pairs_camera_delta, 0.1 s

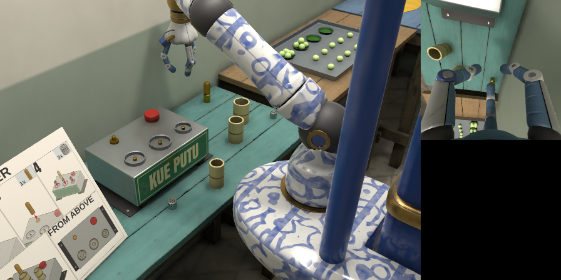R -82 -216 1416, 0 83 56, -50 -49 72, 41, tips 0 -28 147, 24 14 146, -25 14 147. Base. Camera 1573, 0 -82 -57

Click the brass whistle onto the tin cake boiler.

position x=+16 y=-4 z=+33 rotation rx=+0.4 ry=-9.1 rz=-6.2 grip=-1 thumb thumb_x=+0 thumb_y=+0 thumb_z=+0 index index_x=+0 index_y=+0 index_z=+1 middle middle_x=+0 middle_y=+0 middle_z=+0 | base forward=+0 left=+0 turn_left=+0.0
